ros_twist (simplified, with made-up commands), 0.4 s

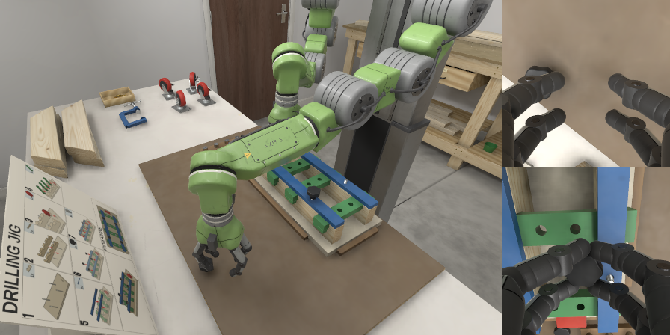R 358 15 1008, 0 0 -100, 100 -1 0, 0, tips 22 -4 141, 18 9 144, -18 9 144, -18 -15 146. L 661 210 924, 0 0 -100, -70 71 0, 36, tips 18 26 147, 18 -26 147, -18 -26 147, -18 26 147. Base. Camera 797 569 1481, -40 -68 -61, -86 52 -1

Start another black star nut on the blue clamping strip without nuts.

right_twist: {linear: {x: 0.001, y: -0.005, z: 0.000}, angular: {x: 0.00, y: 0.00, z: 0.00}}
right_gripper: {position: 0.000}
right_thumb: {thumb_x: 0.000, thumb_y: 0.000, thumb_z: 0.000}
right_index: {index_x: 0.000, index_y: 0.000, index_z: 0.000}
right_middle: {middle_x: 0.000, middle_y: 0.000, middle_z: 0.000}
right_ring: {ring_x: 0.000, ring_y: 0.000, ring_z: 0.000}
left_twist: {linear: {x: 0.004, y: -0.004, z: -0.001}, angular: {x: 0.01, y: 0.00, z: 0.00}}
left_gripper: {position: 0.036}
left_thumb: {thumb_x: 0.000, thumb_y: 0.000, thumb_z: 0.000}
left_index: {index_x: 0.000, index_y: 0.000, index_z: 0.000}
left_middle: {middle_x: 0.000, middle_y: 0.000, middle_z: 0.000}
left_ring: {ring_x: 0.000, ring_y: 0.000, ring_z: 0.000}
cmd_vel: {linear: {x: 0.078, y: -0.107}, angular: {z: -0.001}}
